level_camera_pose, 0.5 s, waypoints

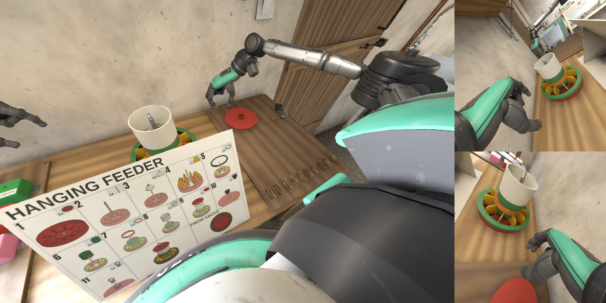R -13 365 504, 0 100 -2, -100 0 -2, 39, tips 15 21 124, 24 74 125, 6 75 125, -10 40 66, -21 39 59. L -476 279 255, 24 94 22, -70 33 -63, 39, tips 15 -10 125, 15 -84 126, 6 -44 75, -10 -40 66, -22 -39 60. Base. Head -31 50. Camera 517, 2 80 60, 100 -3 0
R497591376500600498400500498039t500500500i500500500m500500500r500500500l500500500 L381570314524594522430533437039t500500500i500500500m500500500r500500500l500500500 B500500500 E500500

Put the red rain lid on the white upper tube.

R521612395498600500400498499040t500499500i501500500m500499500r500500501 L381570314524595522430533437039m500500499
